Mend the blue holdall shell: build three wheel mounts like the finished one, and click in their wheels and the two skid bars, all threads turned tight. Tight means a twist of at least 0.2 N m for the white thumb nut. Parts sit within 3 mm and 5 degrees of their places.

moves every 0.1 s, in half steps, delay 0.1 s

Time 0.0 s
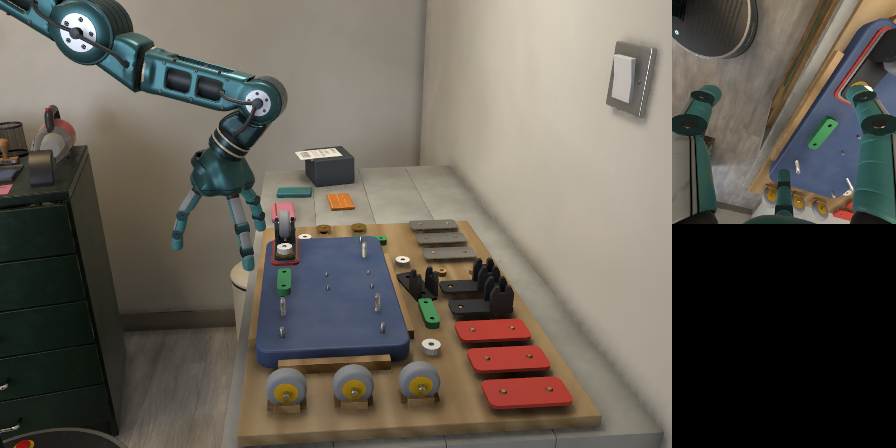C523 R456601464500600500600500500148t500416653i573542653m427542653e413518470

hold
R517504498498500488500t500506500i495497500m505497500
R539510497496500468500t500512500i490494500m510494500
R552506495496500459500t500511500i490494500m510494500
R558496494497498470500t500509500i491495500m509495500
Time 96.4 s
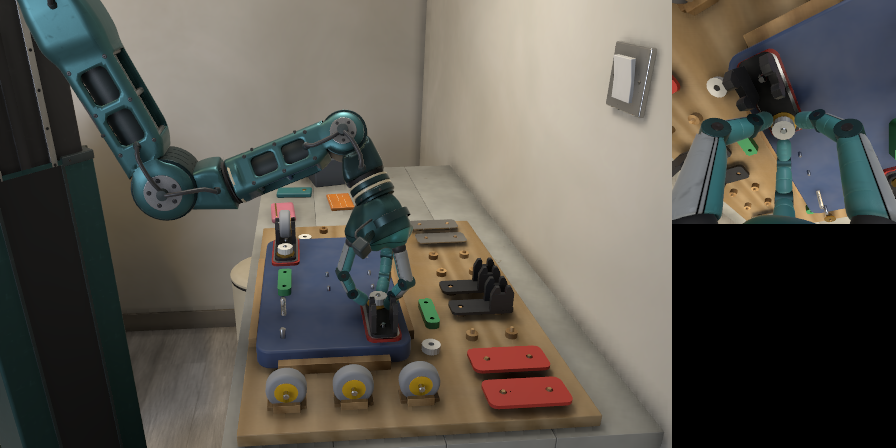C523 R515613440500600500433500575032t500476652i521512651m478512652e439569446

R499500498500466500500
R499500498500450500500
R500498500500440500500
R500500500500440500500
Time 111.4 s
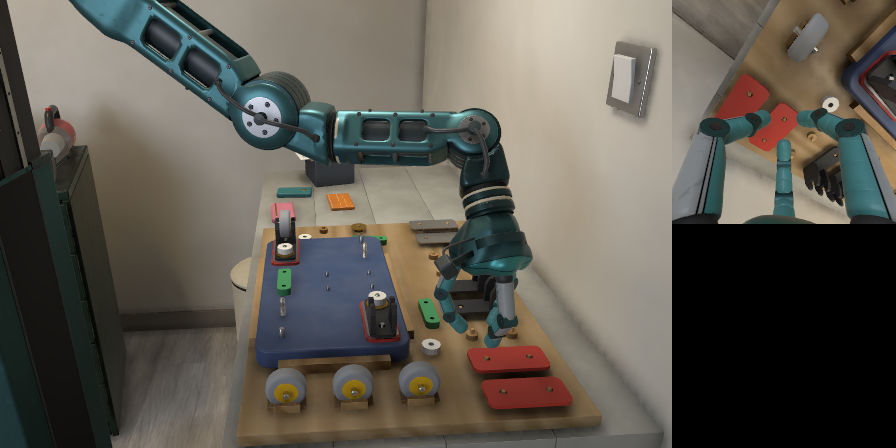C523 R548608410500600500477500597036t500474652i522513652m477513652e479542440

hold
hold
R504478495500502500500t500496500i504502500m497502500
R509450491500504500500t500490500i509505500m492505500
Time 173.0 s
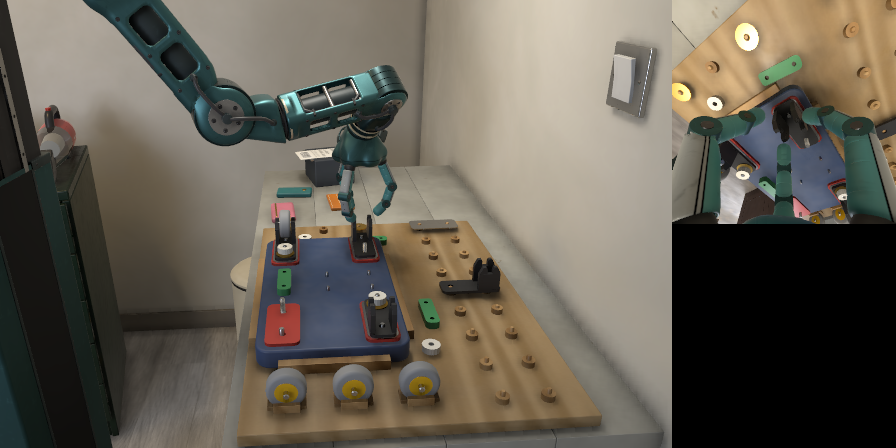C523 R511602505500600500550500413050t500467652i529517652m471517652e457548468

R502522617498556501500
R503554607500554500500
R503566578502542499500
R502558546503524496500
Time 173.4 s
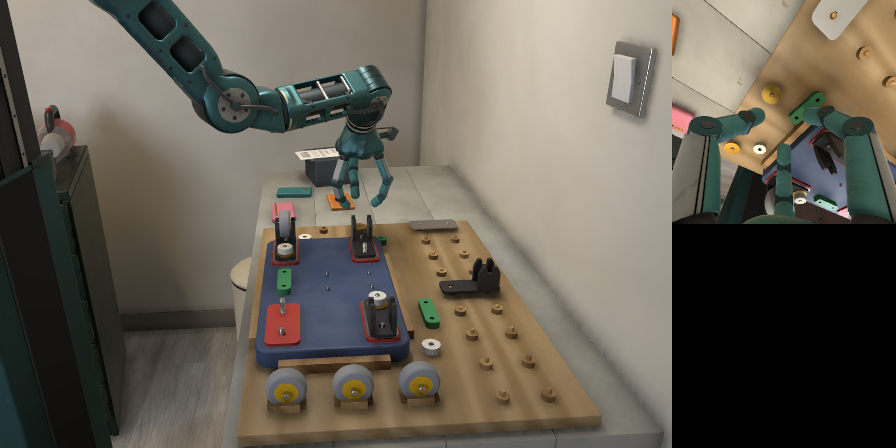C523 R511608527499600499514499401050t500466652i529517652m471517652e457546477

R502538520503512496500
R500518504
hold
hold
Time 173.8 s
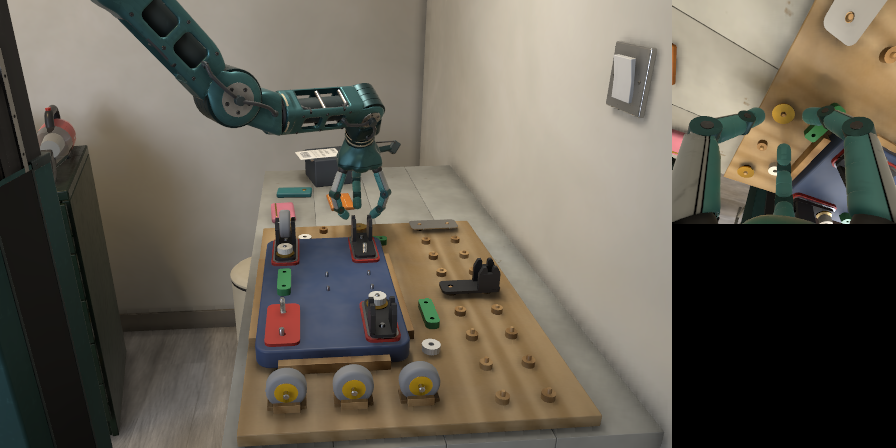C523 R511614531500600500506500400050t500466652i529517652m471517652e457545480

hold
hold
Rt500504500i497498500m504498500
hold
hold
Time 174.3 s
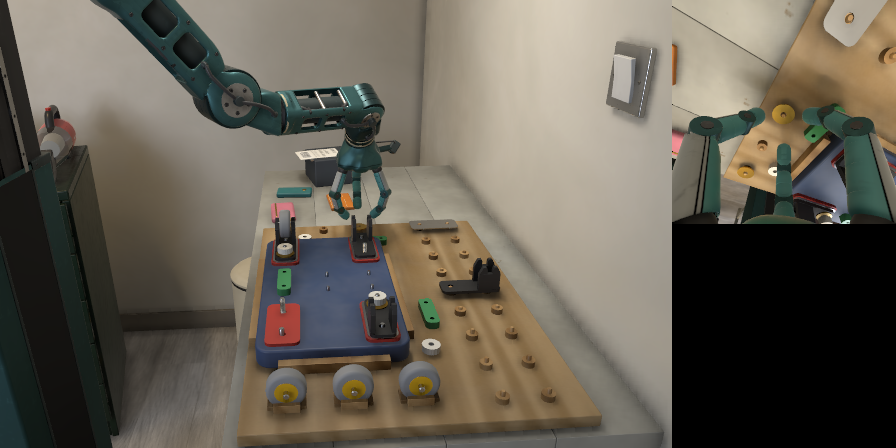C523 R511615531500600500506500400049t500467652i528516652m471516652e457545480

Rt500504500i497498500m504498500
Ri497498500m504498500
Rt500504500
Ri496498499m504498499
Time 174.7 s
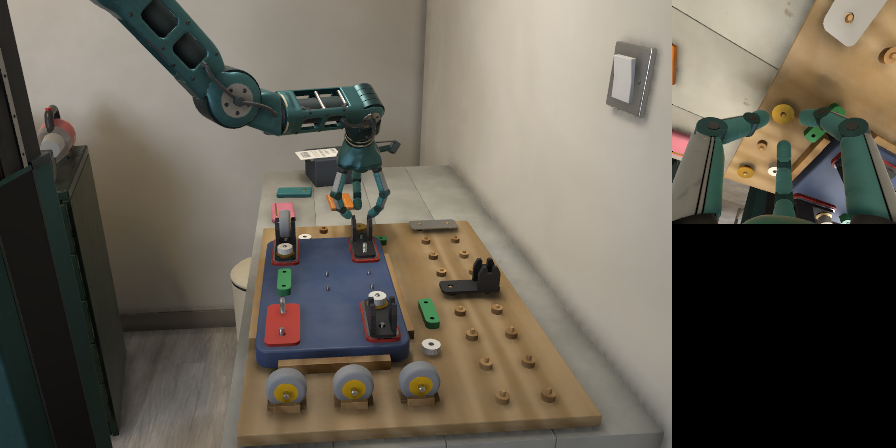C523 R511615531500600500506500400039t500473652i524514652m476514652e457545480

Rt500510496i486492494m514492494
Rt500500501i499500500m501499500
Rt500506498i493496497m507496497
R500504500t500495502i506504503m493504503
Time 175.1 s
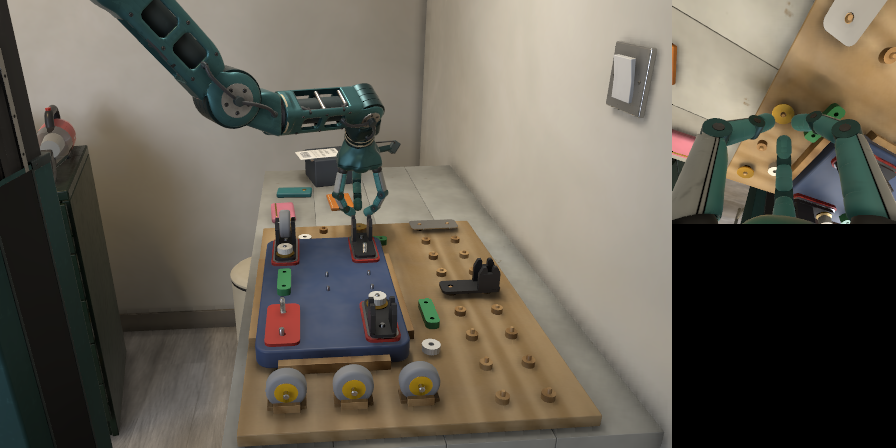C523 R511615531500600500506500400021t500479650i516509649m485509649e457545480

R501512502
R501522502
R500528500
R500528500
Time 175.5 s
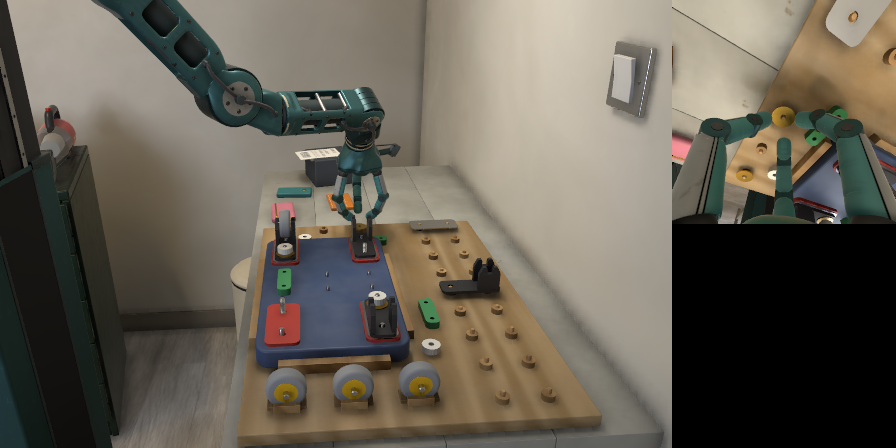C523 R511617531500600500506500400032t500475652i521512652m479512652e458544480

R500520500
R500512500
hold
hold
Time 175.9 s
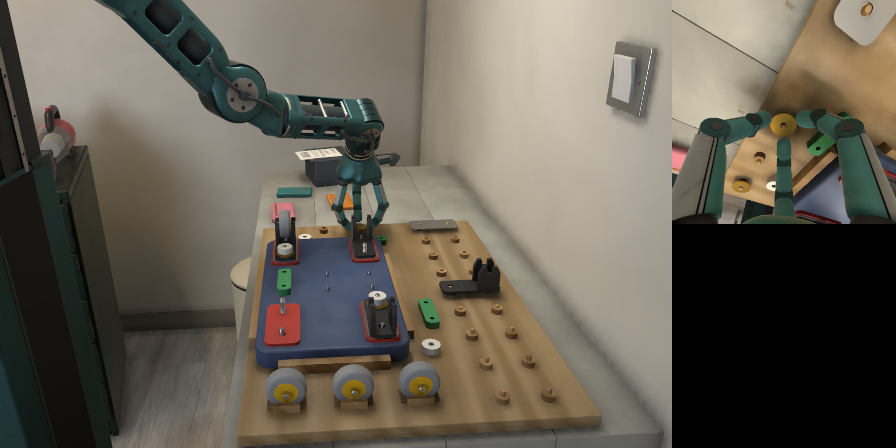C523 R511622531500600500506500400034t500475652i522512652m478512652e459543481

hold
Rt500504500i497498500m504498500
hold
Rt500504500
Rt500504500i497498500m504498500
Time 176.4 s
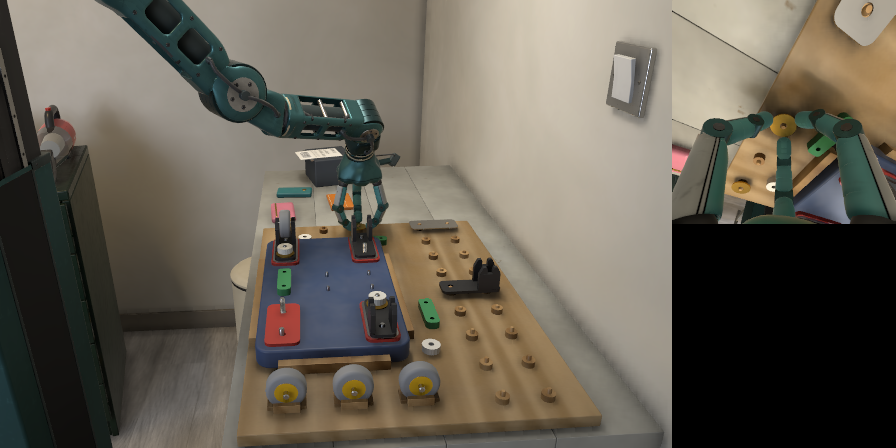C523 R511622531500600500506500400029t500477652i520511652m481511652e459543481

Rt500504500m504498500
Rt500504500i497498500m501499500
Rt500499500i497498500m499501500
Ri497498500
